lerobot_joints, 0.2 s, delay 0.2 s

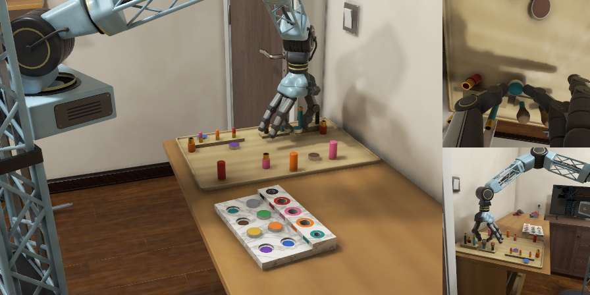R joints 40 67 48 88 -59 53 -137, 793 -125 56, 0 0 -100, -97 24 0, 28, tips 0 -28 176, 30 107 170, 0 23 178, -30 110 168. Torso joints 609. Camera -374 -1220 690, 56 72 -41, 78 -63 -4
{"j1.pos": 39.8, "j2.pos": 67.3, "j3.pos": 48.0, "j4.pos": 88.3, "j5.pos": -59.5, "j6.pos": 52.9, "j7.pos": -137.1, "grip.pos": 18, "thumb_x.pos": 0.0, "thumb_y.pos": -27.7, "thumb_z.pos": 175.6, "index_x.pos": 30.3, "index_y.pos": 107.3, "index_z.pos": 170.1, "middle_x.pos": 0.0, "middle_y.pos": 23.5, "middle_z.pos": 177.6, "ring_x.pos": -30.3, "ring_y.pos": 110.0, "ring_z.pos": 168.3, "t1.pos": 608.7}

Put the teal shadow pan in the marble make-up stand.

{"j1.pos": 47.2, "j2.pos": 58.6, "j3.pos": 47.2, "j4.pos": 101.2, "j5.pos": -57.1, "j6.pos": 48.0, "j7.pos": -121.7, "grip.pos": 9, "thumb_x.pos": 0.0, "thumb_y.pos": -17.9, "thumb_z.pos": 172.6, "index_x.pos": 30.3, "index_y.pos": 97.3, "index_z.pos": 175.3, "middle_x.pos": 0.0, "middle_y.pos": 9.6, "middle_z.pos": 173.4, "ring_x.pos": -30.3, "ring_y.pos": 97.2, "ring_z.pos": 175.2, "t1.pos": 608.7}
